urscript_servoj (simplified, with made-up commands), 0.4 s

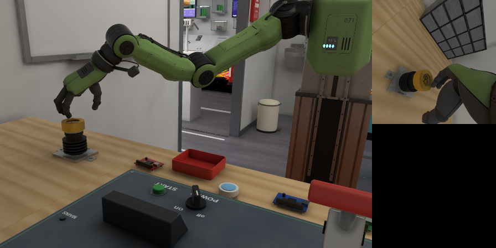R joints 47 37 63 -81 -10, 589 -583 968, -26 -43 -86, 92 -39 -8, 63, tips 15 6 124, 23 81 125, 7 88 126, -10 41 66. Torso joints 680. Camera 1162 64 1185, -84 -46 -30, -49 87 2
servoj([0.8197, 0.6538, 1.1003, -1.4097, -0.1688])
rq_move(87)
set_thumb([0.015, 0.006, 0.124])
set_index([0.023, 0.081, 0.125])
set_middle([0.007, 0.088, 0.126])
set_ring([-0.010, 0.041, 0.066])
set_torso([0.680])

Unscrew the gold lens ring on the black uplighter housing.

servoj([0.8360, 0.6492, 1.0993, -1.4238, -0.1860])
rq_move(74)
set_index([0.024, 0.089, 0.125])
set_ring([-0.010, 0.041, 0.065])
